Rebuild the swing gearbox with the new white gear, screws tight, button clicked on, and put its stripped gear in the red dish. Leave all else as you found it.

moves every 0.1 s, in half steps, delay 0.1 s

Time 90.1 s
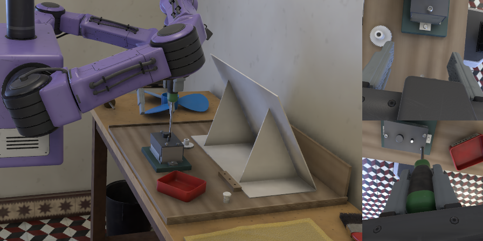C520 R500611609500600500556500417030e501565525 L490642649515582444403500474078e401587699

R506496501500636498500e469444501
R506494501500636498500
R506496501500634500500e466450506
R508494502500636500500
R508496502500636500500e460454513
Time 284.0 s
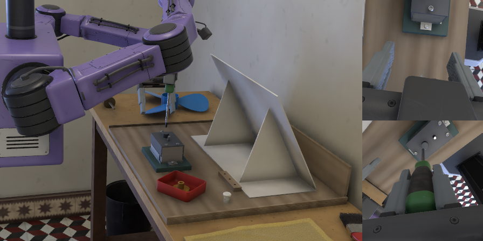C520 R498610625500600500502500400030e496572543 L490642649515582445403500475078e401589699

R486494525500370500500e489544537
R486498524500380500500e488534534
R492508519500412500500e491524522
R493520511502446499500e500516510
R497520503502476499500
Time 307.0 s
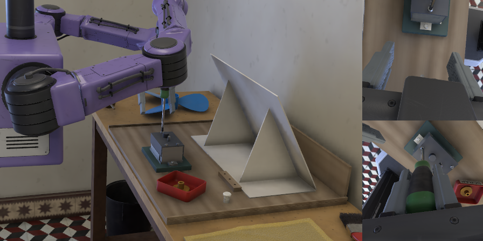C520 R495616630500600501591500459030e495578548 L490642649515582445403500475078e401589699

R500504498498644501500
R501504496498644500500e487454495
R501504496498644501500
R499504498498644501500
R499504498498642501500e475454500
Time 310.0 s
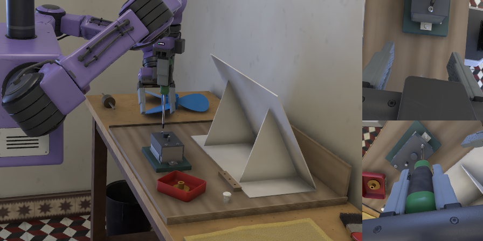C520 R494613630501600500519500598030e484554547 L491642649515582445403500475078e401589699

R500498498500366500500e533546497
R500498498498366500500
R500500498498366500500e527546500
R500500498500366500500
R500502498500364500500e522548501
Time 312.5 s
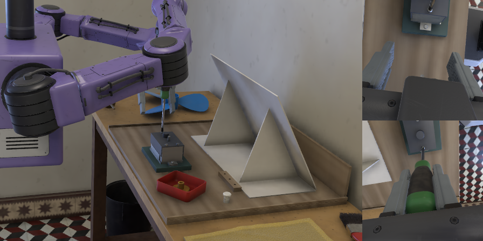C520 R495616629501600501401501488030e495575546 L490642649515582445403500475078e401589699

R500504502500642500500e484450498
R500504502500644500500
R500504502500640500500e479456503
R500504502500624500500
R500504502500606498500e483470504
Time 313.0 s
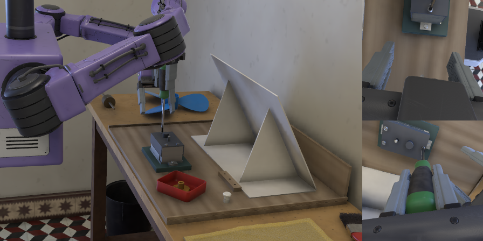C520 R494616630501600500440500580030e491564546 L490642649515582445403500475078e401589699

R500504502500592498500
R501504502500584500500
R501504502500558500500
hold
R500504502500510498500
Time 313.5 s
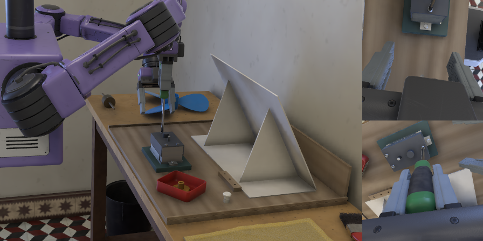C520 R494616630500600500488501599030e487559547 L490642649515582445403500475078e401589699

hold
hold
R502502500500486500500
R502498500500474500500e508512500
R502486500500474500500
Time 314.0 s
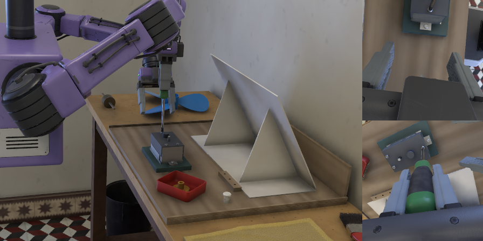C520 R494616630501600499484501599030e487559547 L490642649515582445403500475078e401589699

R500472500
R500450498
R499440494502498500500
R505448477512498503500e516480457
R514464456521496505500e542488415 L501496496500500500460
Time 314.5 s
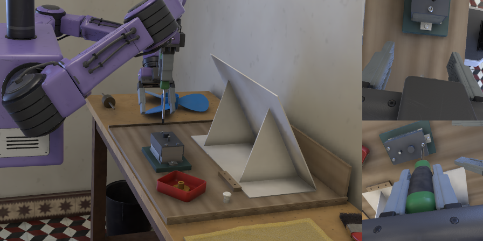C520 R494608630501600500477500597030e486557546 L490642649515582445403500475078e401589699

R526488424539496511500e575506353 L509480478498502501460
R534502397550494514500e582530307 L519456453493504504471
R538510380558494516500e574560277 L531426427490506506500
R540512374560494516500e548586275 L538406408486508507500
R536510379560494516500e516600288 L542392397484510507500
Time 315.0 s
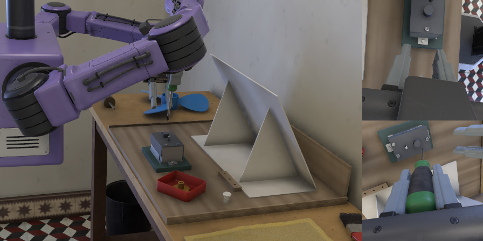C520 R501606612492594532475467591030e500560515 L494634642511580441403497477034e406587699

R534510389557496513500e490604313 L541388393482510508500
R527508412545496510500 L541388393484510509500
R521506435531498507500 L539396394484508507500
R511504463518498504500 L533430403487506505500
R506502485 L521468417489504504500
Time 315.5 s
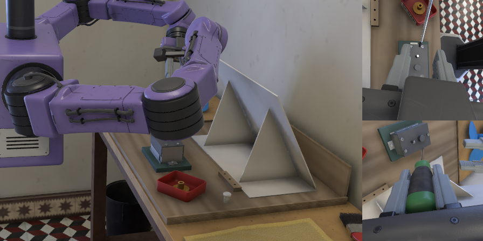C520 R507608591483576563477435573030e500579477 L504610618502573432402489485034e425576693

L511508433
L504528448e529510488
L499528467
L500516484
hold
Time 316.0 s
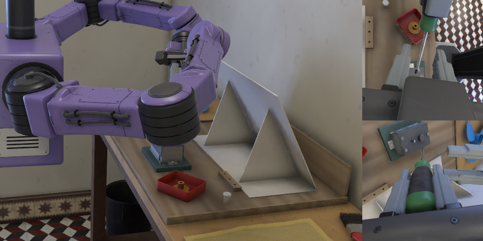C520 R508608590483575564477434571030e499581474 L506611606500570429402487487034e434574689

hold
hold
L500510490
L499520479
L499530469
L499532469
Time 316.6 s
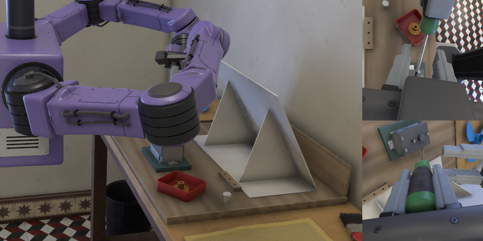C520 R508608590483575564477434571030e499581474 L506613604501570429402487487034e435575689

L499530469499500498500
L498526473
L500518482
L500508492500500500466
L500502498
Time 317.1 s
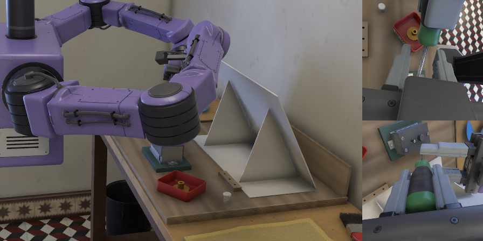C520 R508608590483575564477434571030e499581474 L506619598501570429402488487034e438576687

hold
hold
hold
hold
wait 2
R498500500500500500524
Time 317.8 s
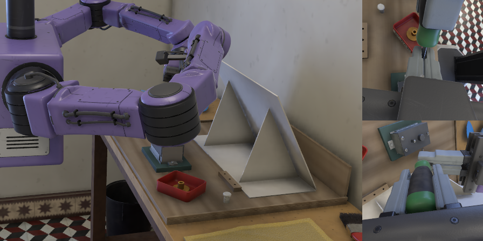C520 R508608590483575564477434571030e499581474 L506620597501570429401489488005e439576687

hold
hold
hold
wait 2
R500496498
R504478482
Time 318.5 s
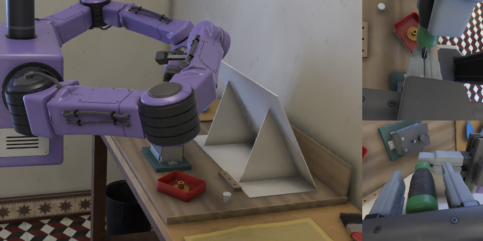C520 R508608590483575564477434571054e499581474 L506620597501570429402488487005e439576687

R509456463
R514430442e476488464
R516420430e474488463
R520430433499496496500
R521458445496488491486 L499500504501498502500
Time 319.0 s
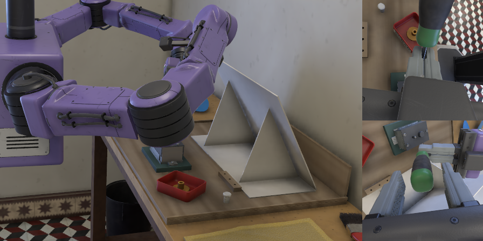C520 R510596580483575564477434571054e496579469 L506620597501570429402488487005e439576687

R525506463489472475500 L498504524506490510500
R533552475482454461500 L498510553514478520500
R542590477475434447500 L497518592523462534500
R549606476472420444500e527528533 L496522622531448542500e458476515
R553612473470412444500e530530540 L496526643536436547500
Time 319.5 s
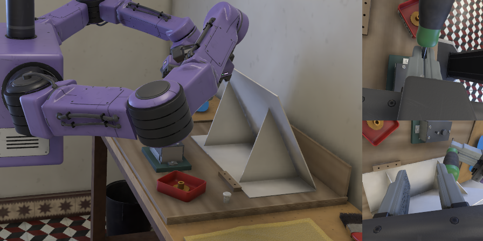C520 R518603572486585551442451565040e495579468 L505622607501576435407477471005e435574688

R553612473467410449500e528536537 L493528652540430548500
R553612473466406453500e527534541 L494530657541424546500
R551610473464404459500e528536548 L494528659541420542500
R551610473463402467500e525538545 L494528661541418536500
R551608473463406473500e522542546 L494526661542416530500
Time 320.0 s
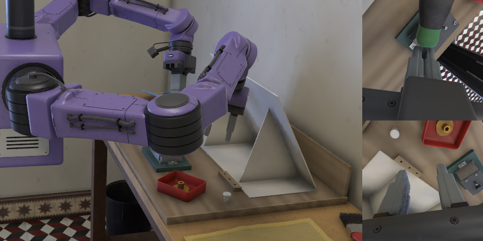C520 R529627567493598521401491513040e501586477 L504628641501592460449466421005e426568691

R542602479469424483500e517544541 L494526661542414524500
R528596484478446489500 L494528659543414520500
R514582491487472493500 L497528653540416515500
R505568495495488497500 L502532640537424511500
R502542499 L519548611528442504500
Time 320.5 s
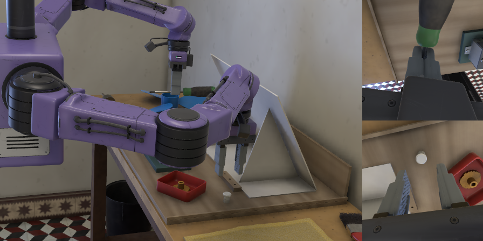C520 R536648563499600501405500468040e505595485 L502634675500599489513489401005e420564691

L537568578518464502500e547516490
L547586546510484500500e560532491
R500502500500500500500 L544594524
L528588511
L514572503
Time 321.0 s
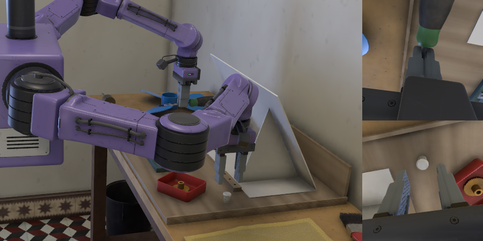C520 R537652563500600500406500467040e505598485 L509650689499600500534500406005e429567689

L504544499
R498498500 L500520498
hold
hold
hold
hold
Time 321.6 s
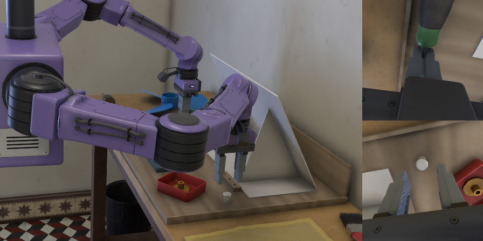C520 R537652563500600500406500467040e505598485 L510658689500600500534500406005e433571688

R500520500500500500496 L500518498
R502538499e499524504 L500536498
R502552499e496532499 L500544498
R502550499e496530499 L502536500
R500544500e498522501 L500520500
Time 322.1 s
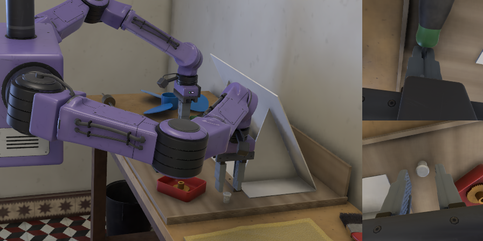C520 R537658563499600500406499467036e504601485 L511664689499600500534500406005e435572688

R498538500e498518501
R498522500
R498512500
hold
hold
